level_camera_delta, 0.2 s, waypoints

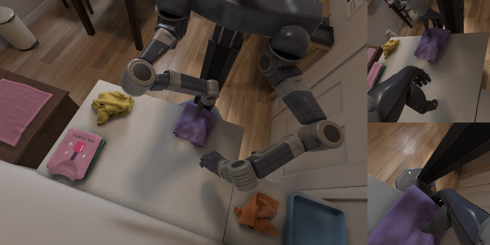R 144 800 423, -17 91 -38, 37 42 83, 49, tips 15 14 125, 21 78 125, 4 79 125, -13 77 122, -27 79 109. L 184 712 116, 14 97 -22, 52 -26 -81, 49, tips 15 -15 124, 21 -79 125, 4 -79 125, -13 -80 122, -28 -82 109. Base. Camera 1615, 7 91 41, 100 -7 0

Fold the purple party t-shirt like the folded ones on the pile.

R502502503500500500490t500506500i500493500m500493500r500495500l500495500 L500500500t500500500i500500500m500500500r500500500l500500500 B500500500
